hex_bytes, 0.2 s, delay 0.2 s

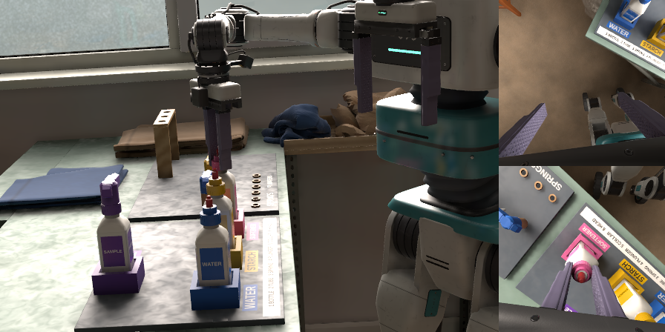R -88 444 1614, 0 100 0, 52 0 -85, 33. L 209 276 1241, 0 100 0, -57 0 82, 128. Base. Camera 610, -2 27 96, 100 6 0

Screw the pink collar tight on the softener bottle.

7FF801805800802A1BCDF800800800800800800000800800800
